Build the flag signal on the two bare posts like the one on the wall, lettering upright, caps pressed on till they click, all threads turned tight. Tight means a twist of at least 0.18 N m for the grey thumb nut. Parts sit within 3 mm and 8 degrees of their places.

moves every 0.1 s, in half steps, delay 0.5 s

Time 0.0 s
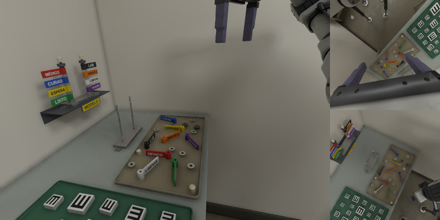C523 R545505355500600499422500437110e617481396

hold
R500502500
Re502494502
Re503488505
Re505484507
Re505482507
Re505480507
R500500500e505482505
Re503486505
R500498500
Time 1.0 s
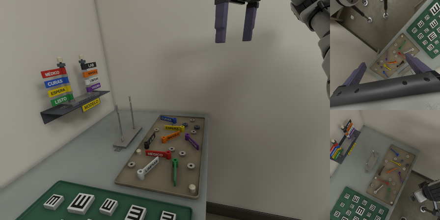C523 R545505355500600499422499437110e617479396

hold
R500500500
hold
hold
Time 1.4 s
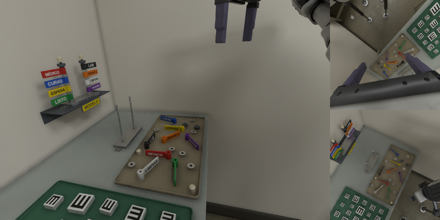C523 R545505355500600499422500437110e618475398

R488512510
R474530519
R456552534502500498500
R446564542e470514516
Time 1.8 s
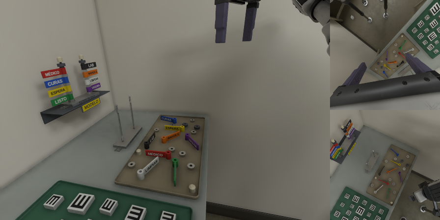C523 R545505355500600499422499438110e618475398

R456554536
R471534523
R485516511
hold
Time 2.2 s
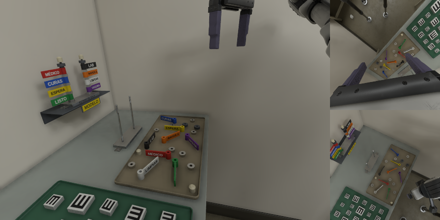C523 R541510358500600499422500437110e617476399

hold
hold
R490510510494512499500
R476524526489528496460
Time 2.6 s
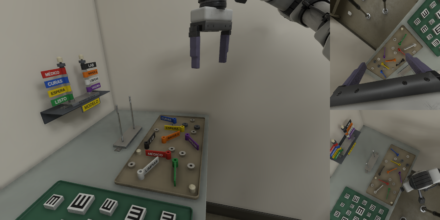C523 R533519364501600500422501437110e611479402

R457544548481552492460
R441560565475574491460
R433570576469586492500
R428574581466590497460e486546518
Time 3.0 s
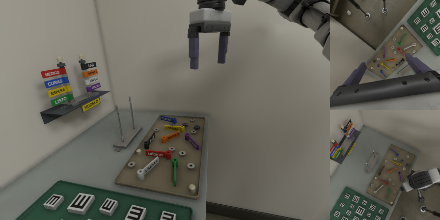C523 R532520365501600500421500438110e611479402

R428576581466592505460e499554516
R428576581467592510465
R428574581468592516500
R426574583471592523500
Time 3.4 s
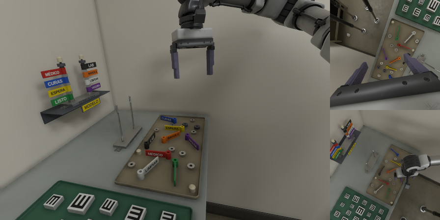C523 R522530376503598482403499478095e607483404

R426576583476592528500
R428576579480588528500
R441582565486574526500
R457590548494556521500e510538500
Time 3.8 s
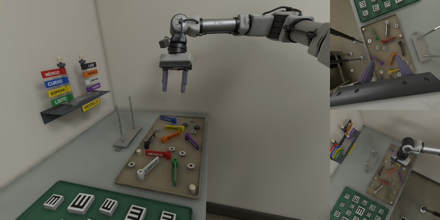C523 R506546393481590462410500544052e606494408

R474594527497532514500
R490590510500514508500
R498572502
R500552500
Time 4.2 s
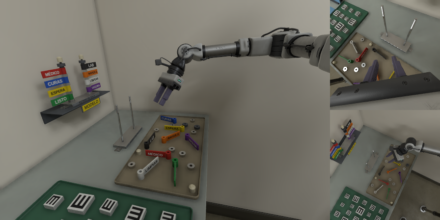C523 R491563410442577471456500590038e611510409

R500532500
R500518500
hold
R500502500
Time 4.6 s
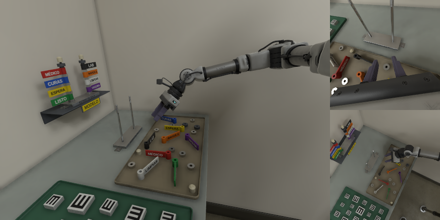C523 R486582415431571483475500597038e612519409

hold
hold
hold
R501508496498500500500
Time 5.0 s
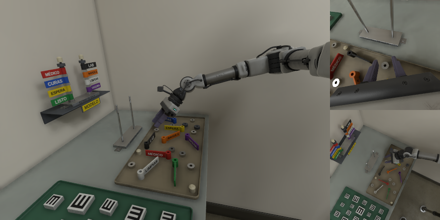C523 R486588415431571483476499597038e611524409

R504518493
R503524495498500502500
R500522498
R500518500
R500512500
hold
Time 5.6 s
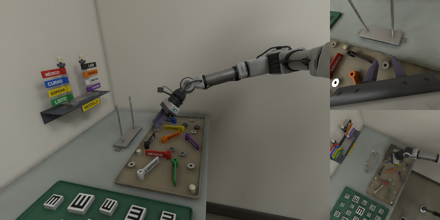C523 R486590415431571483476500597038e611524409

hold
hold
R500502500
R500504500498500500462
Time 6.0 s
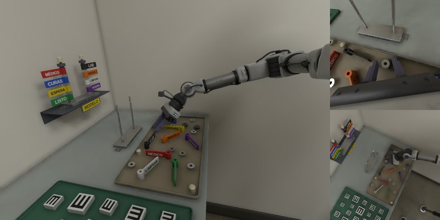C523 R486594414431570482476501597038e611528408

hold
hold
hold
hold
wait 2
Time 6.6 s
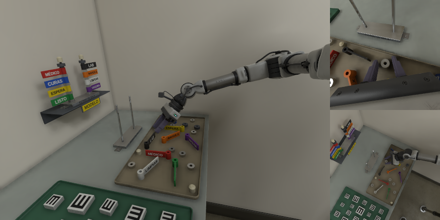C523 R486595414431570482476501597038e611529408

hold
R500482500
R500462500
R500436500
